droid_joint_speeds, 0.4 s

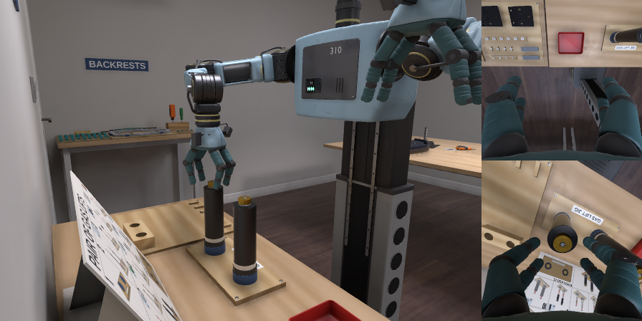R joints 83 30 -95 103 82 -83 -42, 433 -67 202, 0 0 -100, -43 90 0, 60, tips 18 -38 131, 19 38 131, -19 37 131, -19 -37 131. L joints -38 86 67 126 106 -115 127, 321 372 412, 0 0 -100, 0 -100 0, 112, tips 19 66 131, 19 -66 131, -19 -66 131, -19 66 131. Torso joints 776. Base. Camera 758 632 416, -50 -84 -21, -86 51 0

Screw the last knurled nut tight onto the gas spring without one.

[0.18, 0.46, 0.18, 0.50, 0.21, -0.23, 0.02, 0.46, 0.000, 0.000, 0.000, 0.000, 0.000, 0.000, 0.000, 0.000, 0.000, 0.000, 0.000, 0.000, 0.00, 0.00, 0.00, 0.00, 0.00, 0.00, 0.01, 0.00, 0.000, 0.000, 0.000, 0.000, 0.000, 0.000, 0.000, 0.000, 0.000, 0.000, 0.000, 0.000, 0.000, 0.000, 0.000, 0.000]
